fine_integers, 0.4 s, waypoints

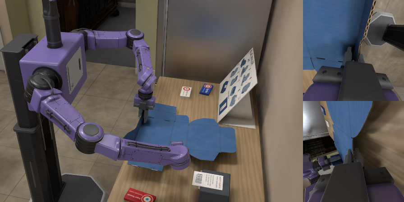R 615 -181 65, -6 83 -55, 16 -54 -83, 10. L 439 20 68, -6 -8 -99, -100 6 5, 15. Base. Camera 623 -1311 1031, -9 84 -54, 99 13 3
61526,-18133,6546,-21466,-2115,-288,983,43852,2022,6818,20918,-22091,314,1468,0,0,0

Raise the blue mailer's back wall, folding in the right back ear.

59973,-18291,5631,-21726,-6339,-680,0,44296,1971,5259,21082,-22405,219,0,1,0,-2
